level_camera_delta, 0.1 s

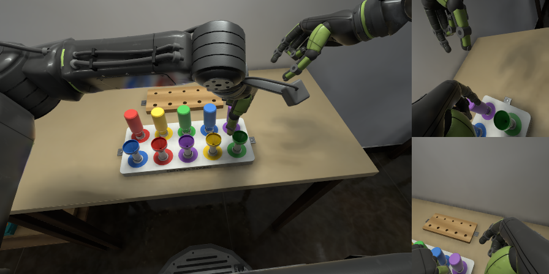R 162 246 377, -57 81 -13, -12 8 99, 37, tips 15 11 125, 15 82 125, 6 44 74, -10 40 66, -22 39 59. L 73 335 306, -3 100 -2, -49 -4 -87, 43, tips 15 -8 125, 15 -86 126, 7 -44 70, -10 -41 62, -22 -40 56. Base. Camera 484, 0 80 60, 100 0 0

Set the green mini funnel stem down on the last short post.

R500500500500500500499t500500499i500500500m500500500r500500500l500500500 L454482498500500500499t500500500i500501500m499500504r500499502l500499501 B500500500
